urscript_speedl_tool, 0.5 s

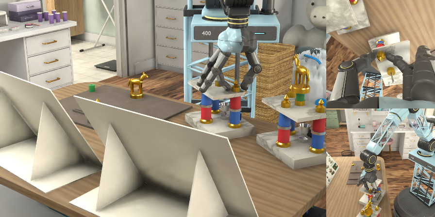R 214 493 1584, 0 100 -1, -100 0 -7, 29, tips 0 -26 175, 30 105 172, 0 26 178, -30 105 172. Camera 659, -1 34 94, 100 2 0

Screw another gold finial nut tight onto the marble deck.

speedl(in_tool([-0.010, 0.016, -0.079, 0.00, 0.00, 0.00]), a=5)
rq_move(203)
set_thumb([0.000, -0.003, 0.001])
set_index([0.000, 0.016, -0.013])
set_middle([0.000, 0.001, 0.000])
set_ring([0.000, 0.028, -0.020])
